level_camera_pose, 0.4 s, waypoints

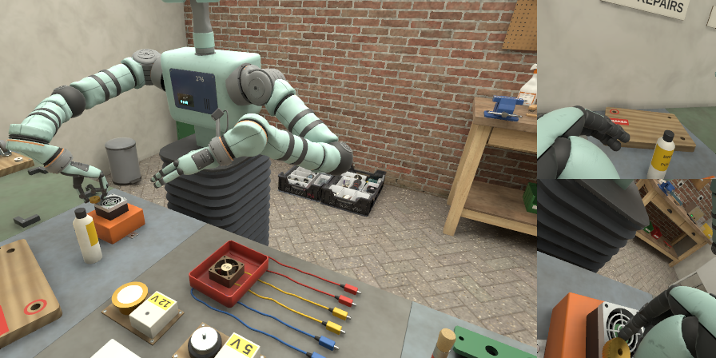R -445 442 737, 0 100 0, 92 0 39, 15, tips 13 19 104, 13 58 105, 6 36 62. L -211 325 653, -71 58 40, 49 0 87, 73, tips 13 4 105, 18 -82 106, 4 -82 105. Base. Camera 544, 1 45 89, 100 -3 0
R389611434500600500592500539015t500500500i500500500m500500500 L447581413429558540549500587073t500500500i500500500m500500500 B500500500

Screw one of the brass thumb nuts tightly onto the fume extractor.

R388611434499600500577500563004t500511498i501489498 L447582412429558540549500587073i500499500
